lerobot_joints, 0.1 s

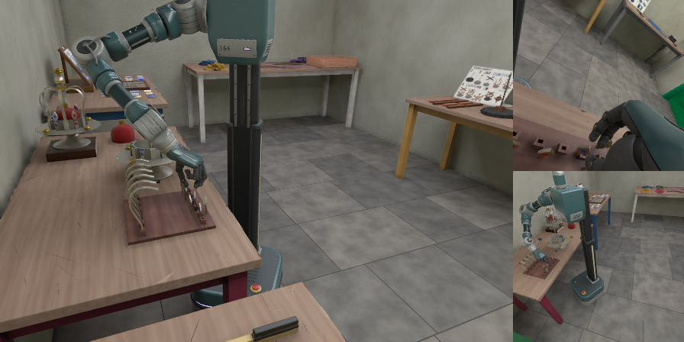R joints 60 47 -104 102 -81 41 110, 348 -66 831, -1 -1 -100, -34 94 -1, 15, tips 15 32 124, 24 62 125, 6 61 125, -10 40 65, -22 39 59. Torso joints 818. Base. Camera 1263 328 1308, -90 -18 -40, -21 98 3
{"j1.pos": 59.8, "j2.pos": 46.9, "j3.pos": -104.1, "j4.pos": 102.2, "j5.pos": -81.5, "j6.pos": 40.7, "j7.pos": 110.3, "grip.pos": 16, "thumb_x.pos": 15.2, "thumb_y.pos": 31.6, "thumb_z.pos": 123.8, "index_x.pos": 23.6, "index_y.pos": 62.0, "index_z.pos": 124.7, "middle_x.pos": 5.9, "middle_y.pos": 61.3, "middle_z.pos": 124.7, "ring_x.pos": -9.7, "ring_y.pos": 40.1, "ring_z.pos": 65.3, "little_x.pos": -21.5, "little_y.pos": 39.0, "little_z.pos": 59.2, "t1.pos": 818.4, "forward.pos": 0.0, "left.pos": 0.0, "turn_left.pos": 0.0}

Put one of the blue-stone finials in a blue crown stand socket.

{"j1.pos": 59.2, "j2.pos": 46.0, "j3.pos": -103.9, "j4.pos": 100.9, "j5.pos": -81.5, "j6.pos": 40.1, "j7.pos": 110.1, "grip.pos": 12, "thumb_x.pos": 15.2, "thumb_y.pos": 35.6, "thumb_z.pos": 122.8, "index_x.pos": 23.6, "index_y.pos": 60.0, "index_z.pos": 124.7, "middle_x.pos": 5.9, "middle_y.pos": 59.3, "middle_z.pos": 123.7, "ring_x.pos": -9.7, "ring_y.pos": 40.1, "ring_z.pos": 64.3, "little_x.pos": -21.5, "little_y.pos": 39.0, "little_z.pos": 58.2, "t1.pos": 818.5, "forward.pos": 0.0, "left.pos": 0.0, "turn_left.pos": 0.0}
